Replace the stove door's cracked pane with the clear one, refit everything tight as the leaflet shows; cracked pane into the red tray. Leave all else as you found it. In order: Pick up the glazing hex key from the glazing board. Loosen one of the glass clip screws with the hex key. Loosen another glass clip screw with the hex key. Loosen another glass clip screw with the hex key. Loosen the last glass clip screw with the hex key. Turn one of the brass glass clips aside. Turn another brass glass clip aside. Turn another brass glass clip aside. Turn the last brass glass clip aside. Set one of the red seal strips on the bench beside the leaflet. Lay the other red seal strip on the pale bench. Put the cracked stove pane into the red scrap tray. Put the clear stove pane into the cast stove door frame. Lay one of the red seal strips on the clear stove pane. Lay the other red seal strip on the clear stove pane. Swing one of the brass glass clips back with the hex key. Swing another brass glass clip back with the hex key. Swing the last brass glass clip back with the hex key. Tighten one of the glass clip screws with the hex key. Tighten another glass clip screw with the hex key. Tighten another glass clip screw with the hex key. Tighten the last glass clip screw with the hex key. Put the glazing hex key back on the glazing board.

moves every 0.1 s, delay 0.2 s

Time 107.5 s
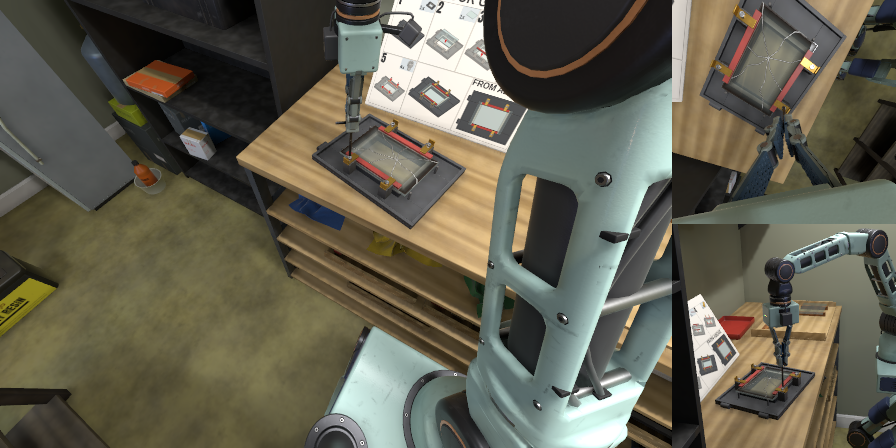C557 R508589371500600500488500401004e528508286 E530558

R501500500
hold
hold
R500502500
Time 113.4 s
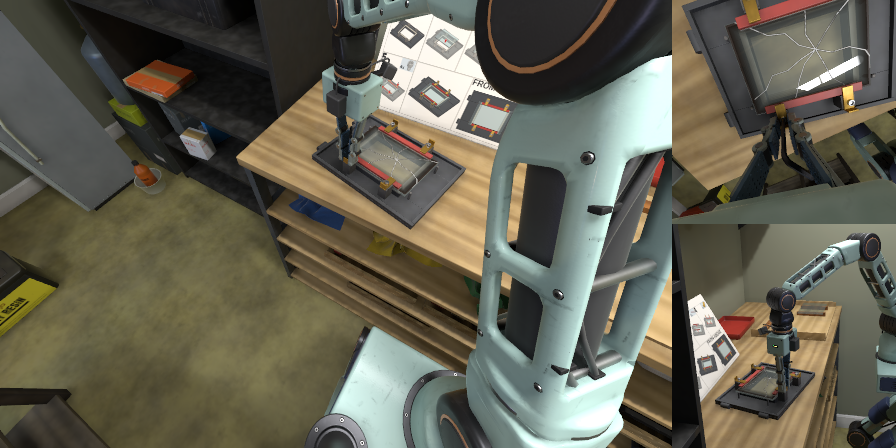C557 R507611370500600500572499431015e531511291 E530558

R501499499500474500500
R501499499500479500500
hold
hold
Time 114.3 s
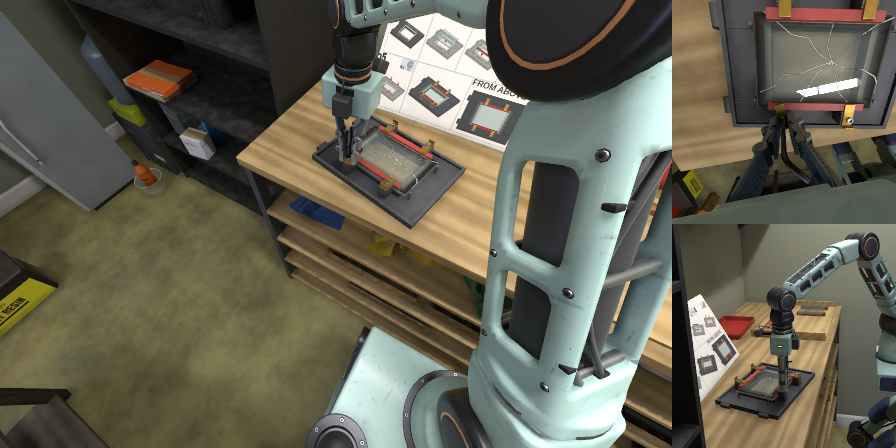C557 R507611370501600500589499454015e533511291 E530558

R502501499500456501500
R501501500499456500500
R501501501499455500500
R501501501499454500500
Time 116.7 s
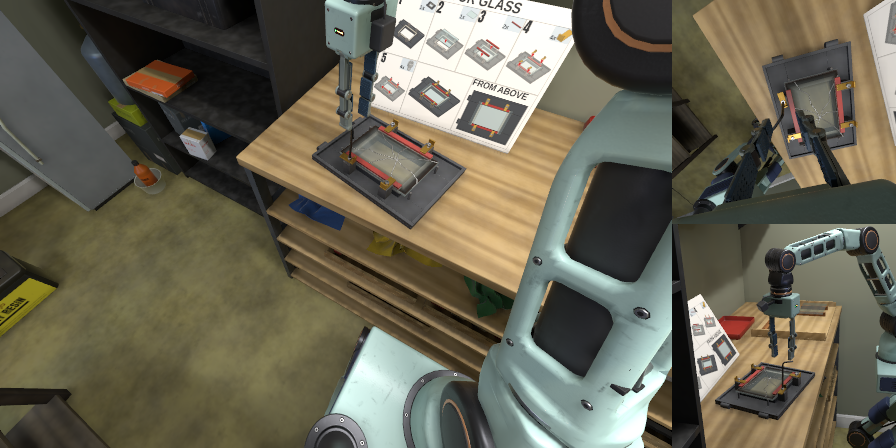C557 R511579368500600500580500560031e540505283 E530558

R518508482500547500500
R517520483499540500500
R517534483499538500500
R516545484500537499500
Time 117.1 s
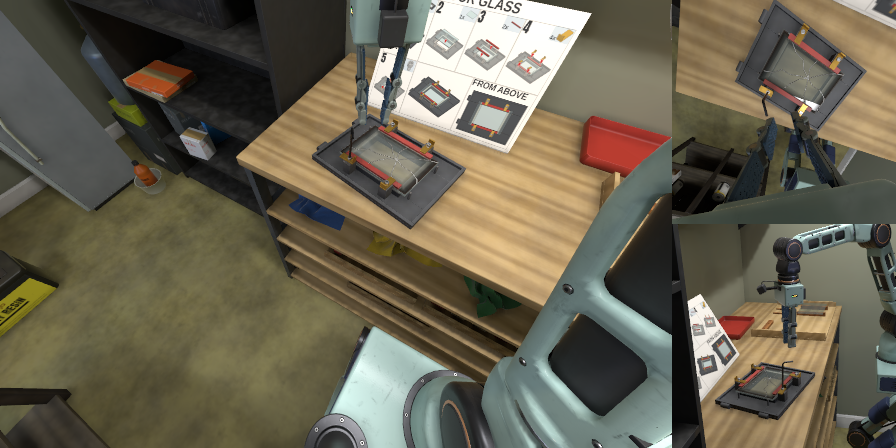C557 R519579359500600501600500491028e540501273 E530558

R515554485500536499500
R513556486500534500500
R509536492500521500500
R503511497500507500500
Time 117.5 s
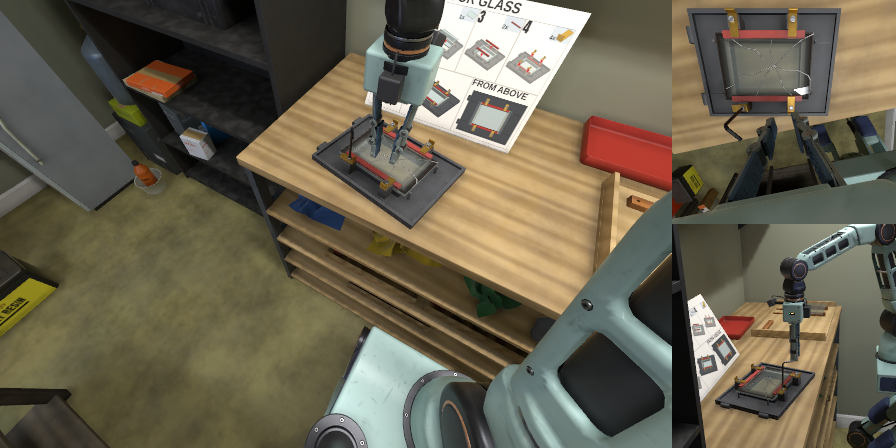C557 R525600352501600500580499440028e541501271 E530558

hold
hold
R500511501
R500521500
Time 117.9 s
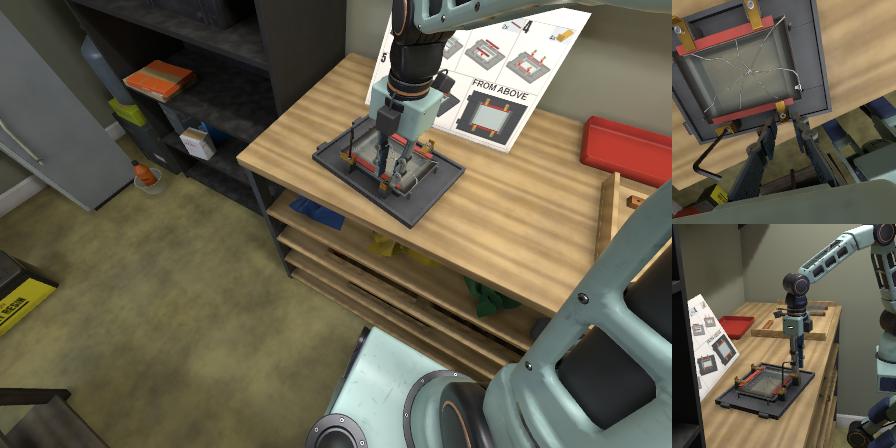C557 R527605351500600500572500431028e541501271 E530558

R500516500
R500505500
R500500500
R500500500500500500472
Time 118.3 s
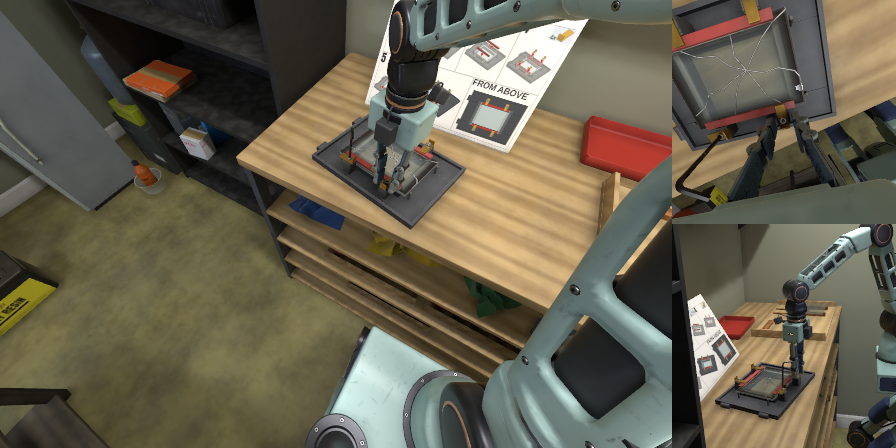C557 R527611351500600500572500431028e541502274 E530558

hold
hold
hold
hold
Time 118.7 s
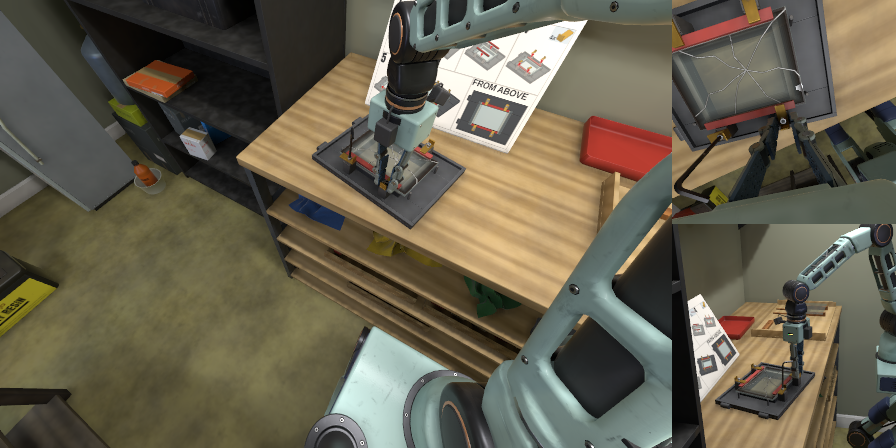C557 R527611351500600500572500431015e541502274 E530558

hold
hold
R500498500
R500497500
hold
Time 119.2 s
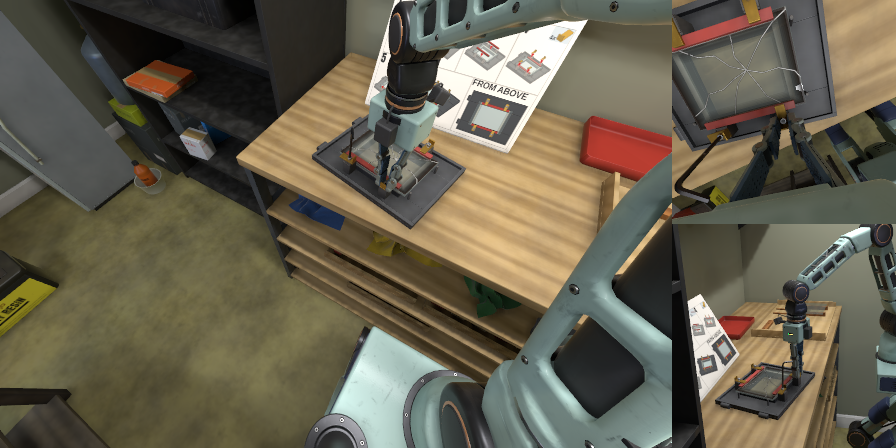C557 R527611351500600500572500431015e541502274 E530558

R500499500500497500500
R500499500500484500500
R501499499500473500500
R501499499500480500500
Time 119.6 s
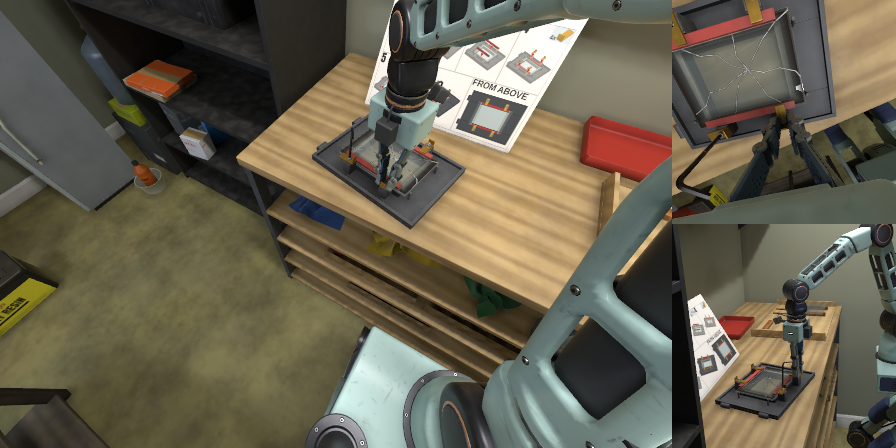C557 R527611351500600500579499438015e541502274 E530558

hold
R500499500500499500500
hold
hold
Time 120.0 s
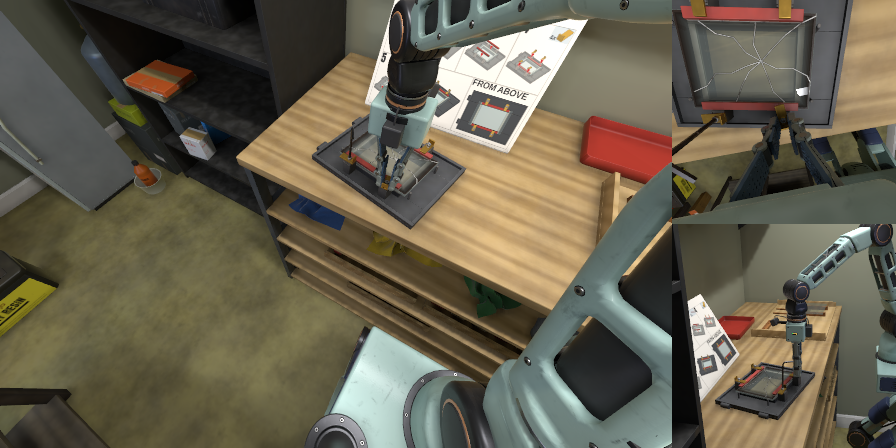C557 R527611351500600500589499454015e541501273 E530558

R500500500
R500501500500497500500
R501501500500481500500
R501501499500464500500
R502501499500456500500
R502501500499456500500
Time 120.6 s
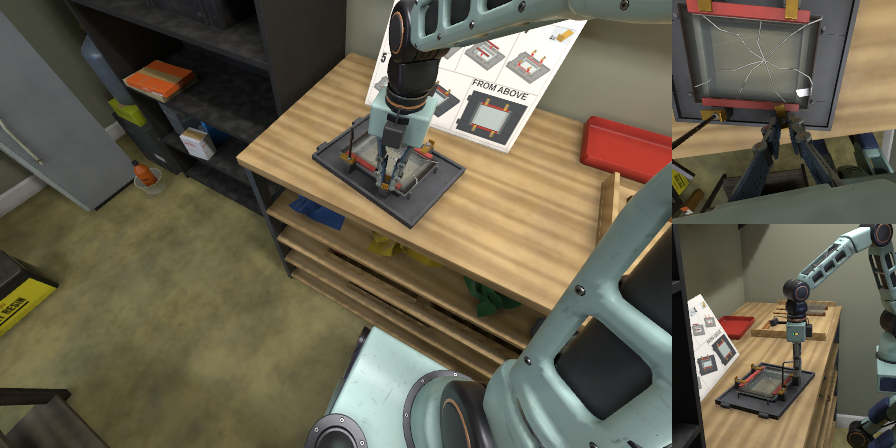C557 R527611351501600500596499472015e542501273 E530558

R501501501499456500500
R501501501499455501500
R502501501500455501500
R502501501500458500500
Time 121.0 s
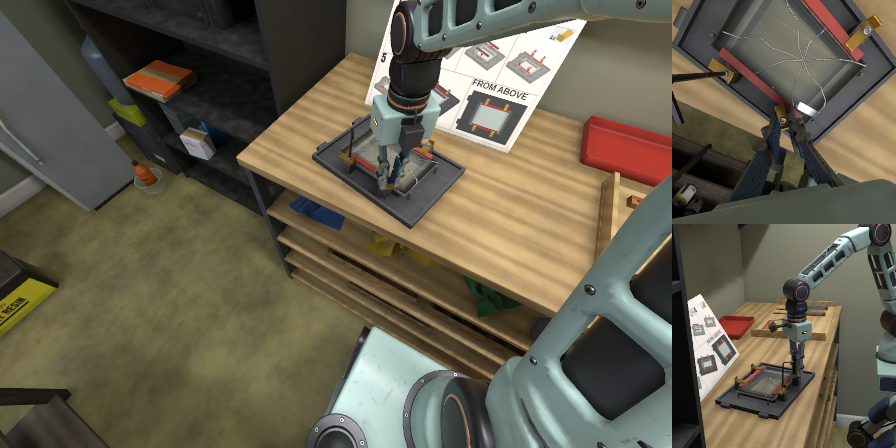C557 R528611351501600500593499538015e544502274 E530558

R501501501500474500500
R500501500500490500515
hold
hold
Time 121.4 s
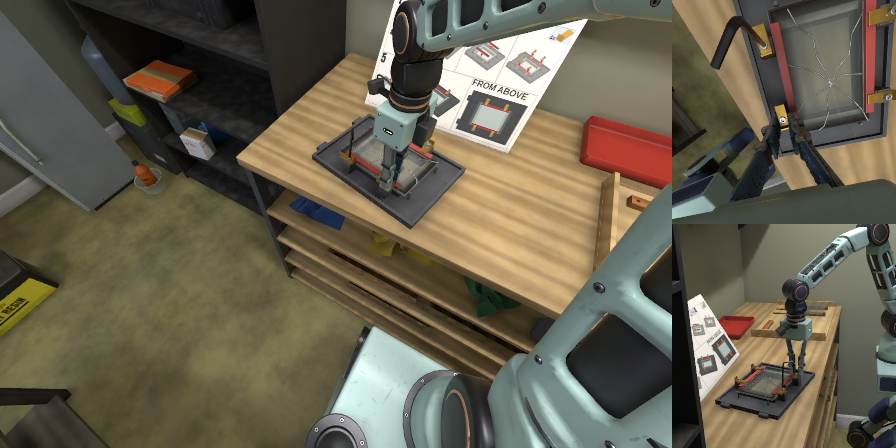C557 R528611351500600500564500577015e546502274 E530558

R500500501500501500500
R500498501
R500487500
R501477502500503500500
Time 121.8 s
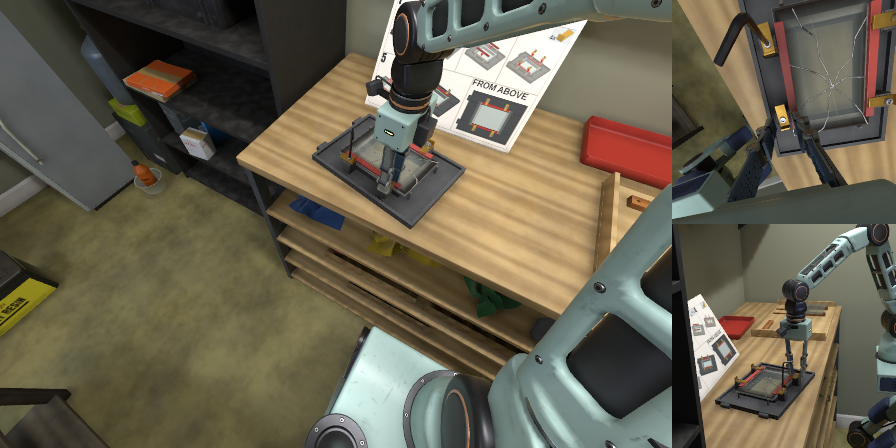C557 R528611351500600500564500577030e546502274 E530558

R510482512500518500500
R521495523500535500497
R526502529500542500497
R526502530500544500500
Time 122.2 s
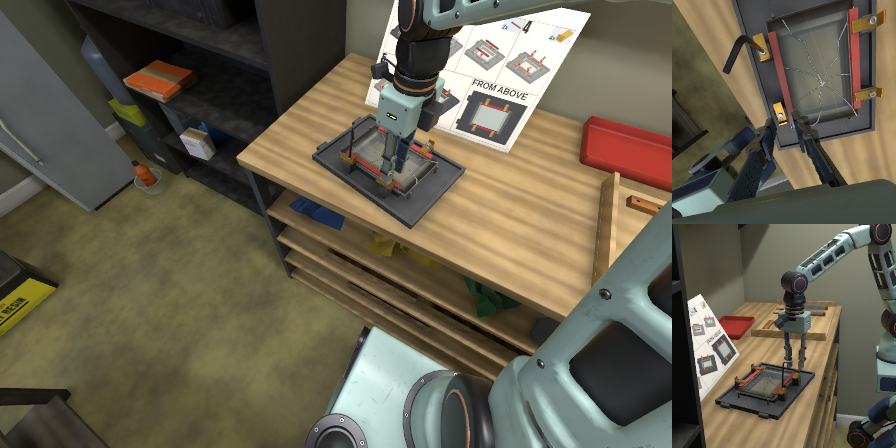C557 R531604355500600500577499564030e546502275 E530558

R525501529500543500500
R526501530501544499500
R526501530501544499500
R525501529501543500500
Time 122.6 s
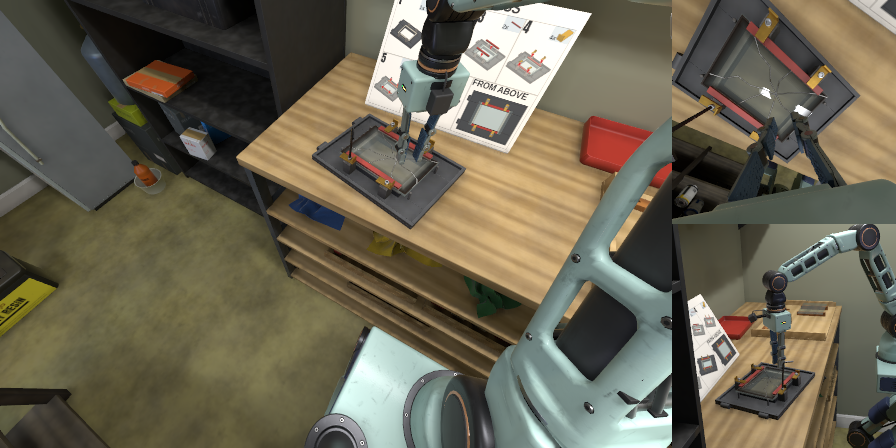C557 R543605368500600500600500503027e548507286 E530558

R526501529501544500500
R524501527501540499500
R514501517500525499500
R505501506
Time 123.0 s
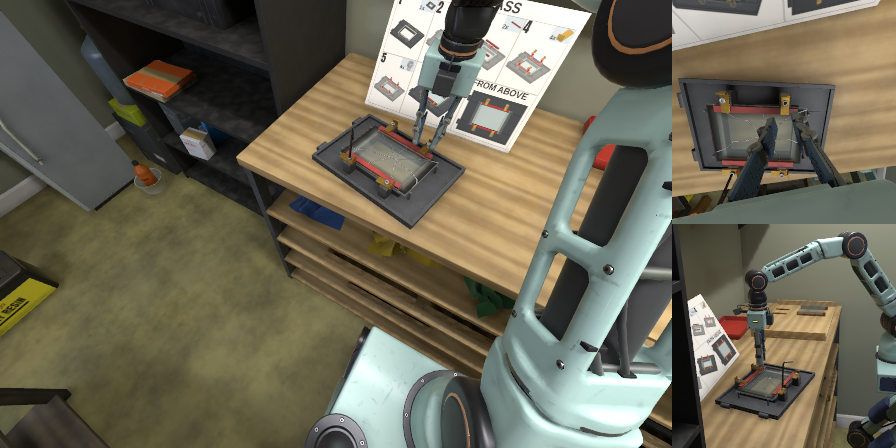C557 R554605380500600500581500442027e549514296 E530558

R500500500501501500500
hold
R500501500
R501511500
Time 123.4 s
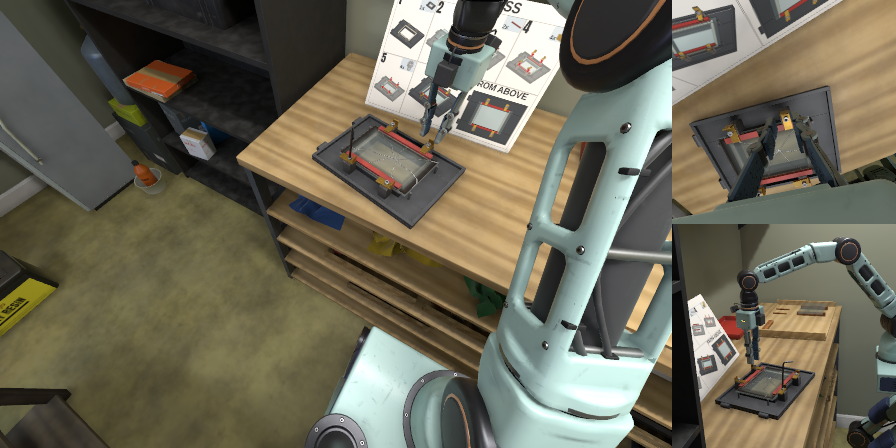C557 R557605383500600500572500431027e549515297 E530558

R501520499
R501516499
hold
R500500500
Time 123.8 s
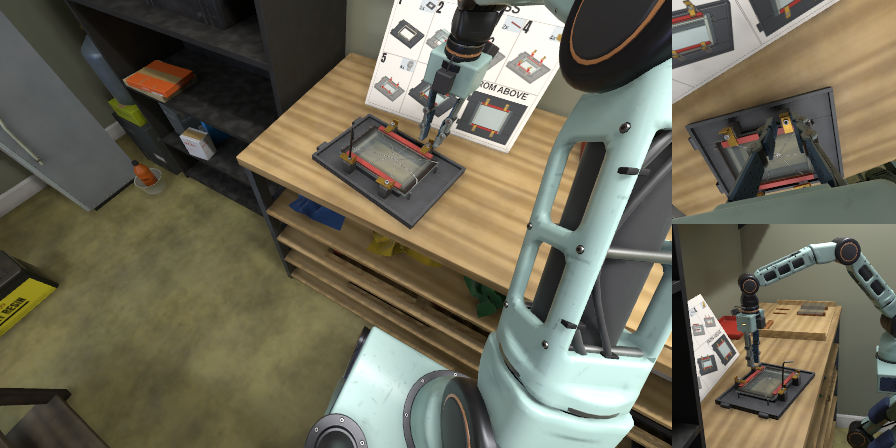C557 R557611383500600500572500431027e549516298 E530558

R500500500500500500473
hold
hold
hold
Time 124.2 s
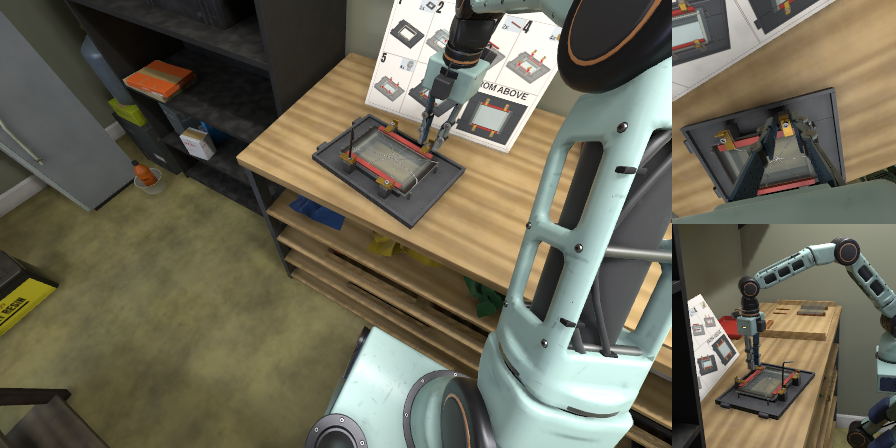C557 R557611383500600500572500431025e550516298 E530558

hold
hold
hold
R500498501
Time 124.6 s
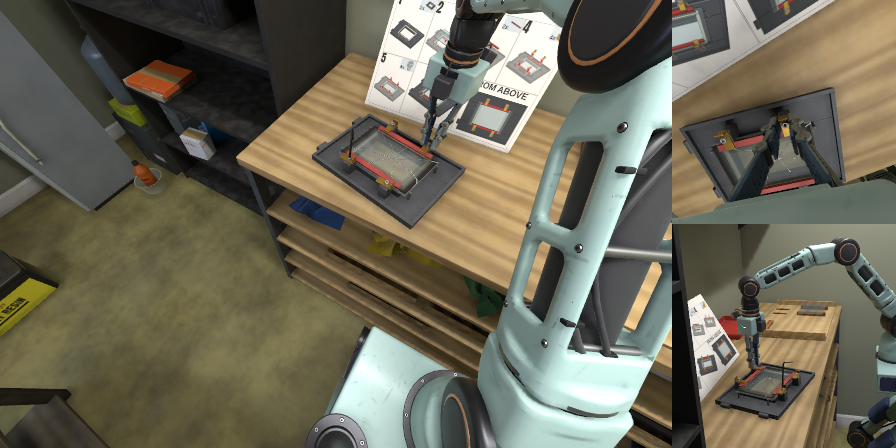C557 R557611383500600500572500431015e549516299 E530558

R500497501
hold
R499498500500498500500
R499498501500485500500
R498498501500473500500
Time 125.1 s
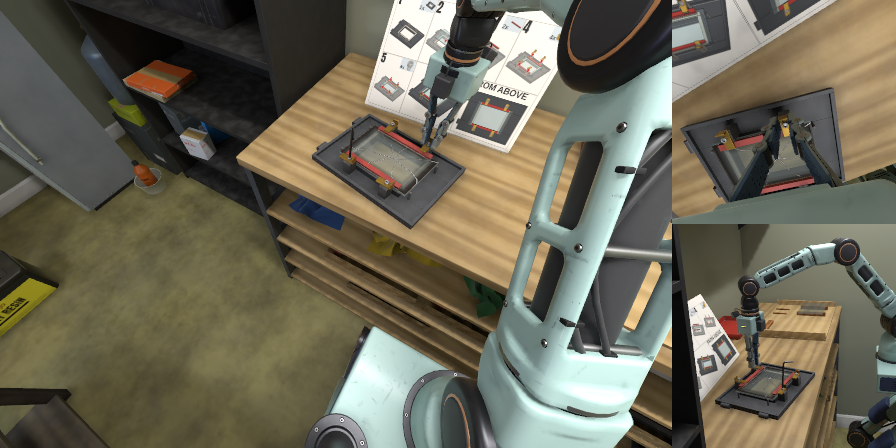C557 R557611383500600500572500431015e549516299 E530558

R499498501500479500500
hold
hold
hold
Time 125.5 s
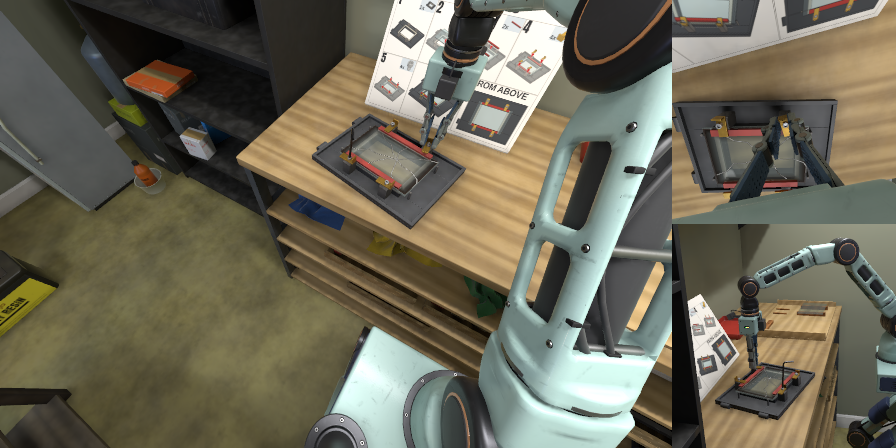C557 R557611383501600500588499453015e551516299 E530558

R500500500
R500501500500496500500
R499501500500481500500
R499501500500464501500
R498501500500456501500
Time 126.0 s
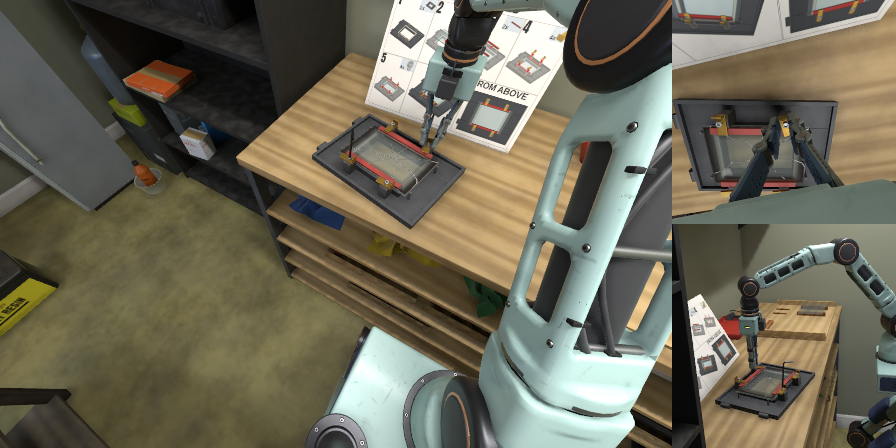C557 R557611383501600500591499458015e551517299 E530558

R498501500500455500500
R498501500500455500500
R499501500499455500500
R499501500499455500500
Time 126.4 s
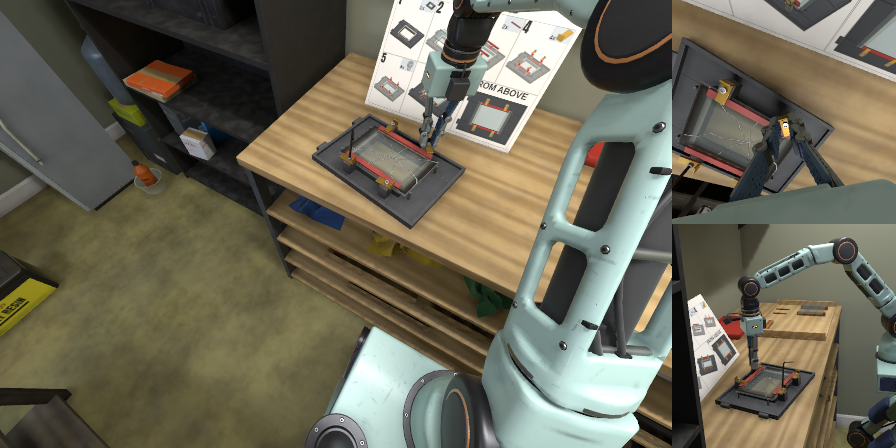C557 R556611383501600500598499521015e555517298 E530558

R498501499500458500500
R499501499500474501500
R499501500500490501515
R500501500
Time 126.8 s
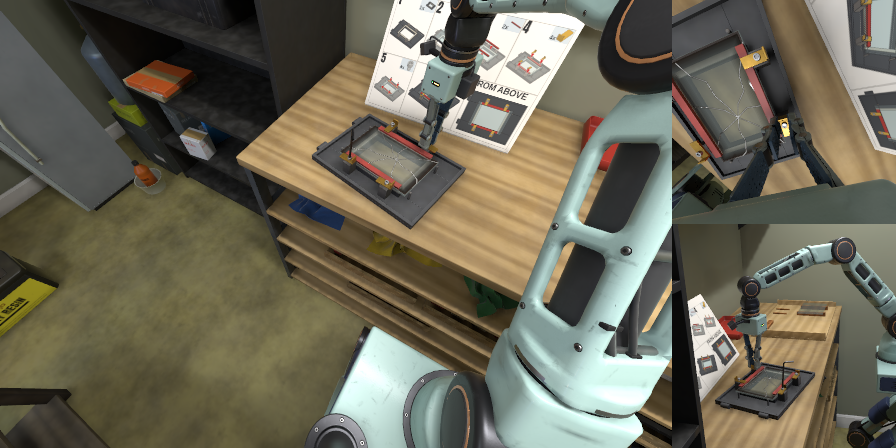C557 R555611383501600500567499575015e558517298 E530558

hold
hold
R500498500
R500487500
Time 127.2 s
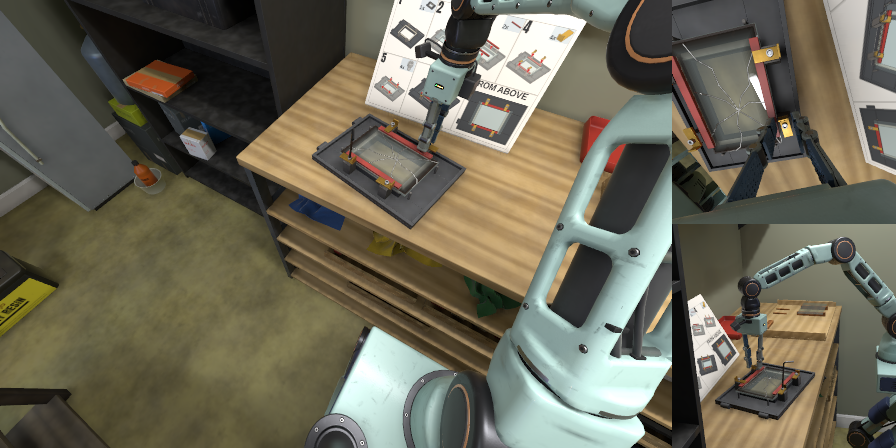C557 R555611383500600500564500577030e559517298 E530558

R498477501500503500500
R492482507500518499500
R487495515500535499497
R483502519500543500500
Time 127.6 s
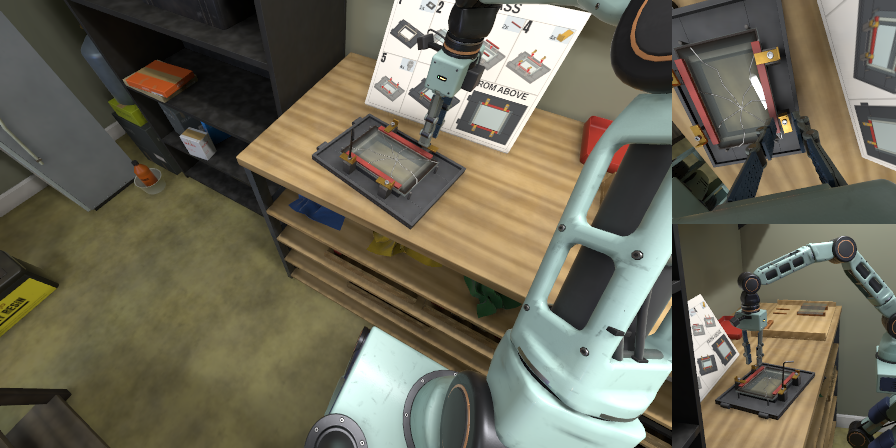C557 R555605383500600500568500574030e557517298 E530558

R483502518500544500500
R483501517500543500500
R482501518501544500500
R483501518501544499500
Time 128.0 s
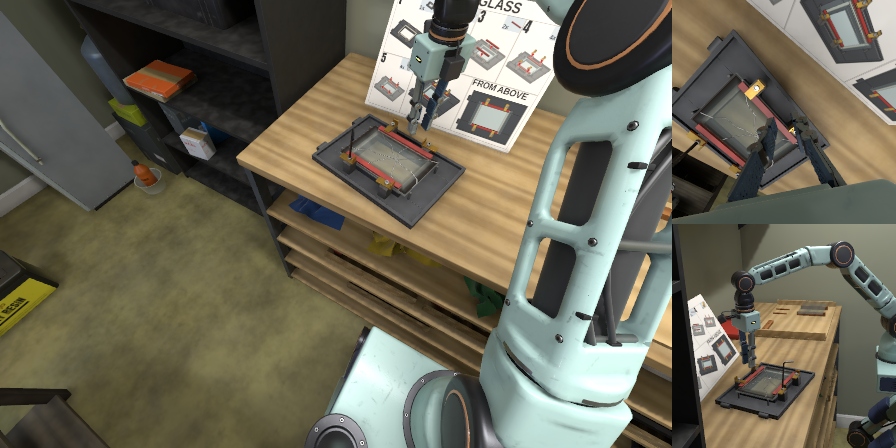C557 R548605391500600500598500520027e550522305 E530558

R483501517500543500500
R483502518501543500500
R485502516501540499500
R490500509501525500500
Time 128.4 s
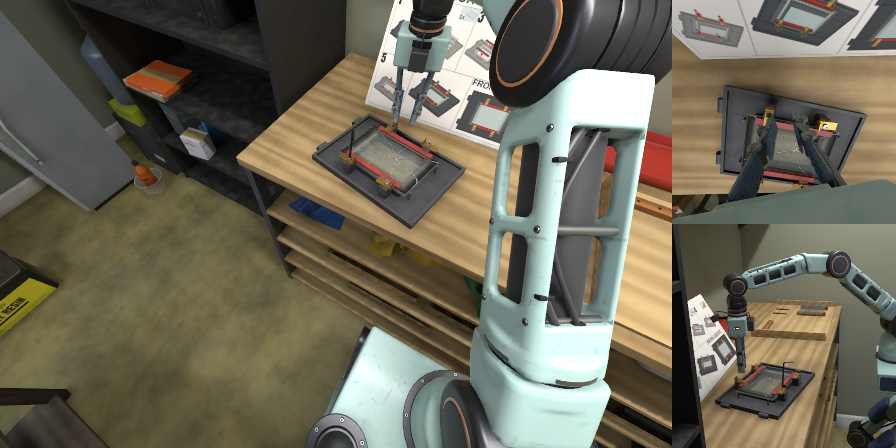C557 R540605398500600499590500456027e543529312 E530558

R497500504
R501500500500502500500
R500500500500500500500
R500502500
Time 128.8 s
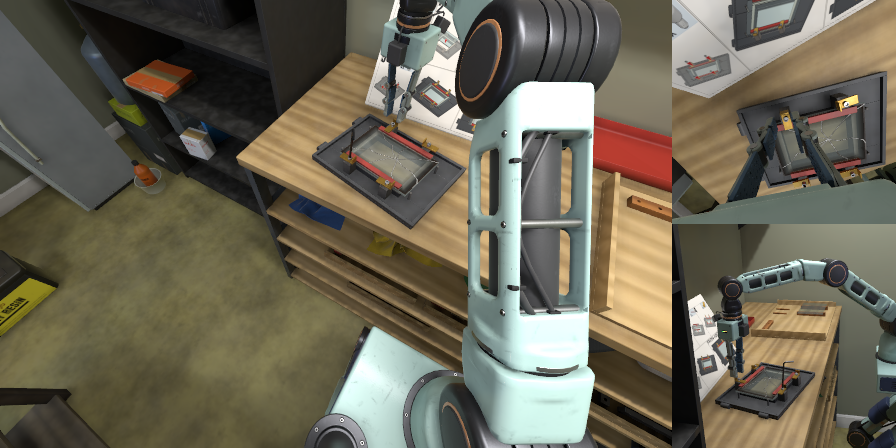C557 R537605402500600500572500431027e541532314 E530558

R501511499
R501520499
R501516500
hold
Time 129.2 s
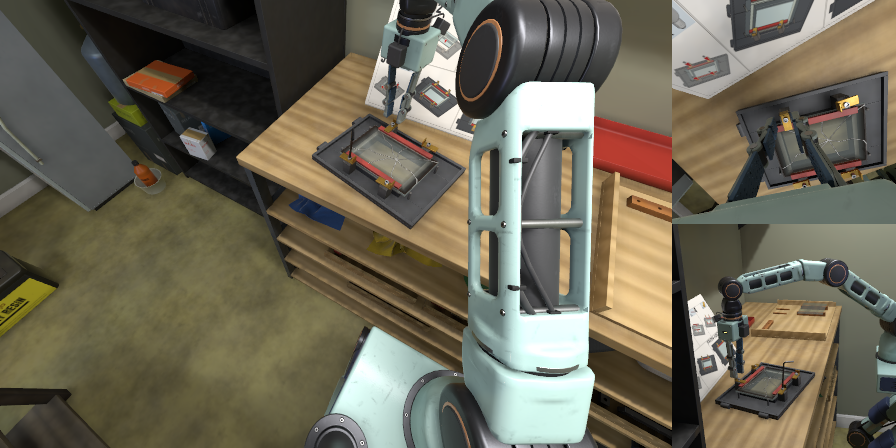C557 R537609402500600500572500431027e541532314 E530558

R500500500
R499500500500500500473
hold
R500500500
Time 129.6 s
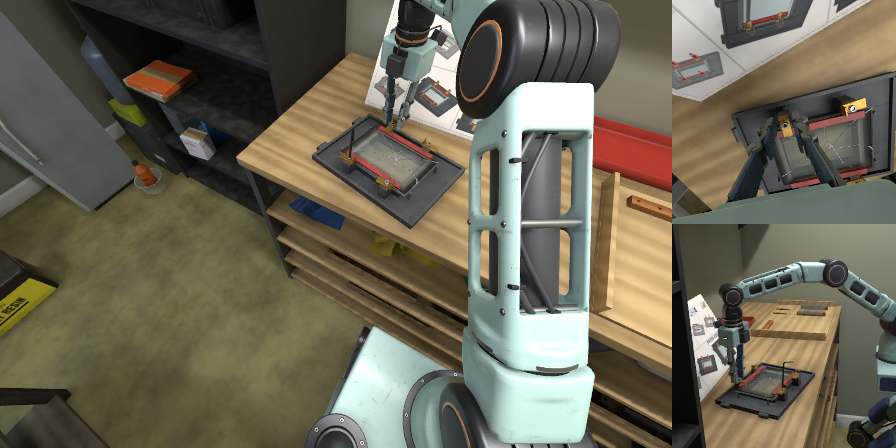C557 R537611402500600500572500431027e541532314 E530558

hold
hold
hold
hold
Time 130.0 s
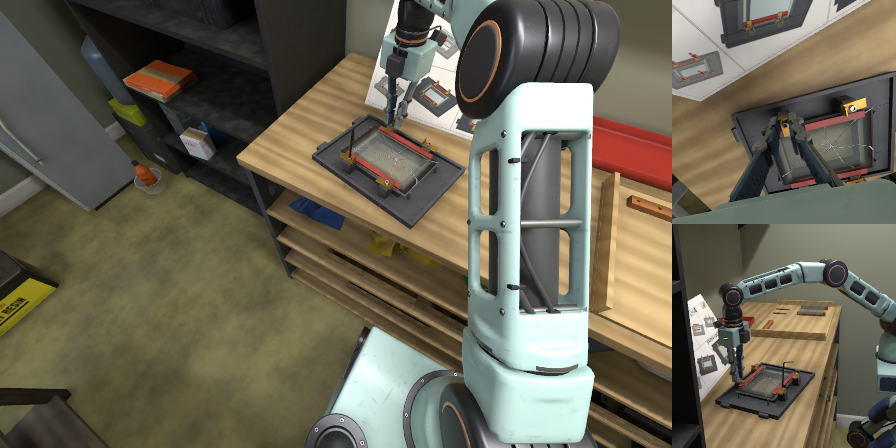C557 R537611402501600500572500431015e541532314 E530558

R500498500
R500497500
R500497500
R500499500500498500500
R499499501500485500500
